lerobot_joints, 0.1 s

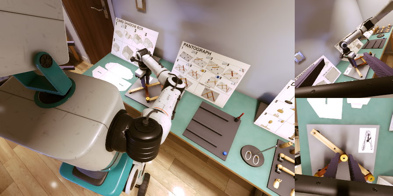R joints 66 8 -76 60 64 -86 160, 542 -53 60, 0 0 -100, 93 -36 0, 29. L joints -20 42 47 131 -58 73 -62, 355 251 392, 49 -85 -19, -85 -42 -32, 128. Torso joints 396. Base. Camera -57 -305 835, 52 22 -82, 32 -95 -4
{"right_j1.pos": 65.5, "right_j2.pos": 8.4, "right_j3.pos": -75.9, "right_j4.pos": 59.8, "right_j5.pos": 64.1, "right_j6.pos": -86.4, "right_j7.pos": 160.2, "right_grip.pos": 22, "left_j1.pos": -19.9, "left_j2.pos": 42.5, "left_j3.pos": 47.1, "left_j4.pos": 130.6, "left_j5.pos": -58.5, "left_j6.pos": 73.2, "left_j7.pos": -62.3, "left_grip.pos": 100, "t1.pos": 396.2, "forward.pos": 0.0, "left.pos": 0.0, "turn_left.pos": 0.0}

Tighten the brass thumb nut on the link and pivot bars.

{"right_j1.pos": 65.5, "right_j2.pos": 8.5, "right_j3.pos": -75.9, "right_j4.pos": 59.9, "right_j5.pos": 64.1, "right_j6.pos": -86.4, "right_j7.pos": 160.0, "right_grip.pos": 22, "left_j1.pos": -19.9, "left_j2.pos": 42.5, "left_j3.pos": 47.1, "left_j4.pos": 130.6, "left_j5.pos": -58.5, "left_j6.pos": 73.2, "left_j7.pos": -62.3, "left_grip.pos": 100, "t1.pos": 396.2, "forward.pos": 0.0, "left.pos": 0.0, "turn_left.pos": 0.0}
